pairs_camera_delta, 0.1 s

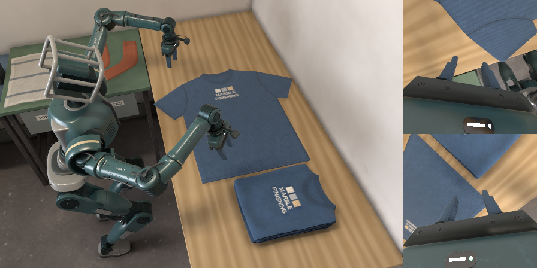R 99 64 1396, 33 63 70, -37 77 -52, 55. L -148 -367 1831, 2 65 76, -37 71 -60, 55. Base. Camera 2114, -3 -65 -76

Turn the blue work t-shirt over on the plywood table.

R: position x=+0 y=+10 z=+18 rotation rx=+1.7 ry=+3.3 rz=+7.6 | L: position x=+16 y=+5 z=+12 rotation rx=+0.2 ry=+5.4 rz=+6.2 | base forward=+0 left=+0 turn_left=+0.0
